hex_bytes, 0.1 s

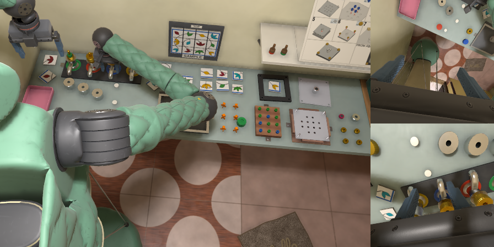R -275 1266 967, 0 100 1, -99 0 12, 58. L -406 853 706, 0 100 0, 99 0 11, 110. Camera 2200, 5 88 48, 100 -6 0

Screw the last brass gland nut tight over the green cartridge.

8D374B84D8057FF60B78A8057FC802800800800000
